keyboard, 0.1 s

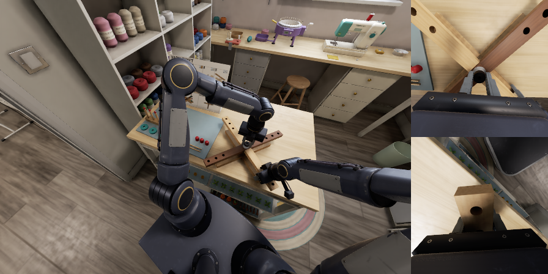R 267 648 240, -11 96 24, -92 0 -40, 44. L 207 570 378, 0 100 -1, 90 0 -44, 26. Base. Head 37 54. Camera 674, 0 81 59, 100 0 0

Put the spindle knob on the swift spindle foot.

R> x10 L> e6 z15
